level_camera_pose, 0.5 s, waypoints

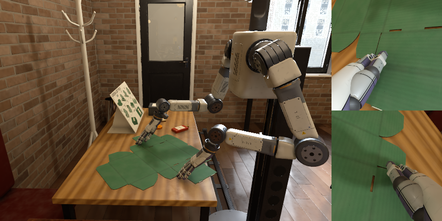R -63 599 1174, 24 97 7, -93 25 -25, 31, tips 56 104 74, 27 144 97, 2 156 99, -17 145 97, -40 121 88. L 166 598 835, 25 97 -4, 96 -25 -15, 30, tips 55 -104 75, 27 -143 97, 4 -155 100, -17 -145 97, -39 -121 88. Base. Camera 1413, 0 33 95, 100 0 0
R484650543524597507407525475031t500500500i500500500m500500500r500500500l500500500 L541650459525597496596475485030t500500500i500500500m500500500r500500500l500500500 B500500500

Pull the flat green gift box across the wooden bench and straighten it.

R500650540525597507407526475029t500500501m503495506l499502497 L542650444525597495595474480030i500499499m500503502l499498497
